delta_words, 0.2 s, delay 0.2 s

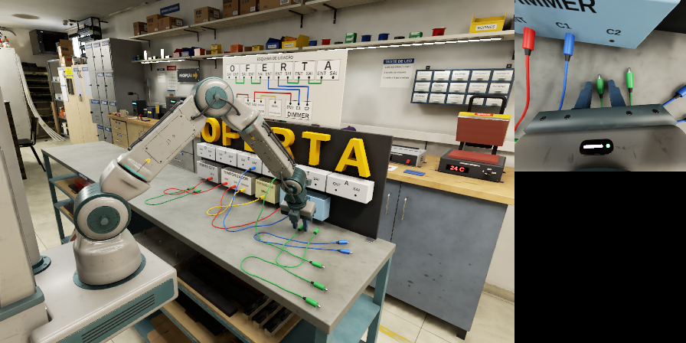R 166 486 921, 21 90 38, 88 0 -48, 30. Base. Camera 1363, 1 29 96, 100 -2 0

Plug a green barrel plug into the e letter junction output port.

R near 1 close 9 B500500500
